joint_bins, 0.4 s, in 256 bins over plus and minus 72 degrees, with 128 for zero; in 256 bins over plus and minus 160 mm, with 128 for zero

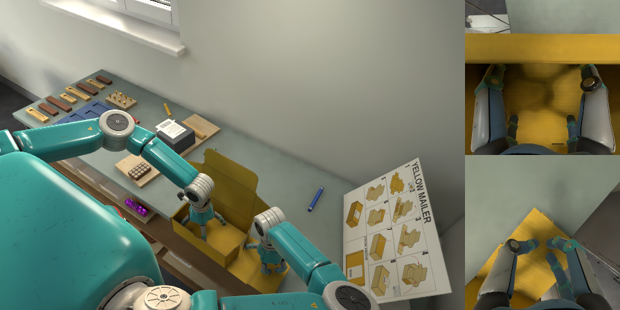R joints 57 65 -79 111 -111 79 68, 388 -340 829, -2 -18 -98, -99 11 0, 20, tips 0 -17 123, 17 0 124, 0 17 124, -98 0 107. L joints 85 3 -98 72 88 -65 -50, 382 -73 812, 0 0 -100, 73 69 0, 126, tips 0 73 123, 73 0 123, 0 -73 123, -73 0 124. Torso joints 476. Base. Camera -2 -419 1699, 59 37 -72, 56 -83 3

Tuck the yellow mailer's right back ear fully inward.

130 114 129 127 130 134 161 40 128 128 128 128 128 128 128 128 128 128 128 128 128 128 128 128 128 128 128 238 128 128 128 128 128 128 128 129 128 128 128 128 128 128 128 128
